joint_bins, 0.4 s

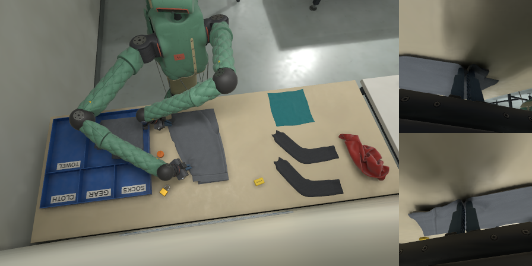R joints 96 51 -106 96 -54 62 -69, 797 -210 18, -12 57 -81, -98 -21 0, 5. L joints 111 -14 -113 101 112 -95 9, 489 -239 18, 7 57 -82, -99 12 0, 7. Torso joints 515. Base. Camera 1088 -214 1237, -36 10 -93, 33 94 -2

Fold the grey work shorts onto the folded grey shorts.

138 123 123 129 124 135 140 0 134 139 134 137 130 134 126 18 127 128 128 128
